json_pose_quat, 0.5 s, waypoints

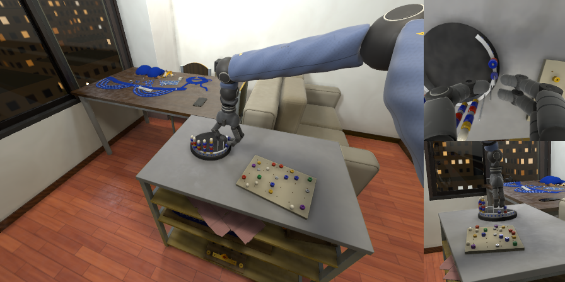R 838 -4 78, 1 -1 -100, -40 -91 0, 16, tips 0 -20 158, 15 19 160, -15 17 159. Base. Camera 144 5 623, 78 7 -62, 9 -100 0
{"arm": {"position": [0.838, -0.004, 0.078], "rotation": [0.001, 0.978, -0.206, 0.007], "gripper": 0.016, "thumb": [0.000, -0.020, 0.158], "index": [0.015, 0.019, 0.160], "middle": [-0.015, 0.017, 0.159]}, "base": [0.000, 0.000, 0.000]}

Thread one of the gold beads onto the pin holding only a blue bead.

{"arm": {"position": [0.771, -0.055, 0.119], "rotation": [0.000, 0.952, -0.305, 0.009], "gripper": 0.017, "thumb": [0.000, -0.021, 0.158], "index": [0.015, 0.020, 0.160], "middle": [-0.015, 0.019, 0.160]}}
